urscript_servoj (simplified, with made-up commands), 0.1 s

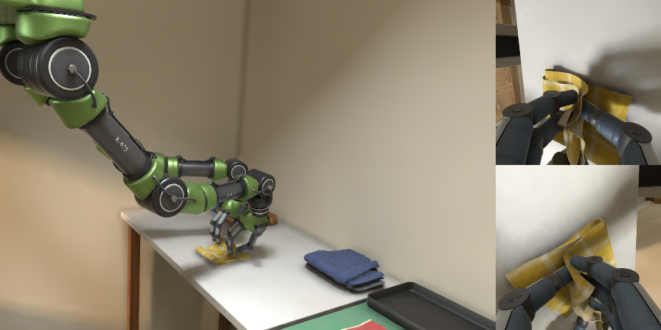R joints -10 34 59 5 -83 -149, 615 -59 837, -47 32 -83, -82 20 54, 0, tips 0 -11 143, 12 -1 145, -12 1 146. L joints -16 42 47 1 -80 -161, 618 28 837, -54 -9 -84, 84 1 -54, 0, tips 0 5 143, 12 -9 144, -12 -4 147. Torso joints 623. Base. Camera -96 -1167 1376, 55 81 -20, 83 -55 6
right: servoj([-0.1797, 0.6021, 1.0325, 0.0820, -1.4444, -2.6049])
right: rq_move(255)
right: set_thumb([0.000, -0.011, 0.143])
right: set_index([0.012, -0.001, 0.145])
right: set_middle([-0.012, 0.001, 0.146])
left: servoj([-0.2841, 0.7326, 0.8117, 0.0237, -1.3986, -2.8024])
left: rq_move(255)
left: set_thumb([0.000, 0.005, 0.143])
left: set_index([0.012, -0.009, 0.144])
left: set_middle([-0.012, -0.004, 0.147])
set_torso([0.623])
set_base([0.000, 0.000, 0.0000])

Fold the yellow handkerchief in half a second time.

right: servoj([-0.1793, 0.6042, 1.0290, 0.0811, -1.4427, -2.6046])
right: set_thumb([0.000, 0.004, 0.136])
right: set_index([0.012, -0.011, 0.139])
right: set_middle([-0.012, -0.010, 0.139])
left: servoj([-0.2840, 0.7318, 0.8129, 0.0227, -1.3994, -2.8024])
left: set_thumb([0.000, -0.010, 0.134])
left: set_index([0.012, -0.001, 0.140])
left: set_middle([-0.012, 0.013, 0.138])
set_base([0.000, 0.000, -0.0002])
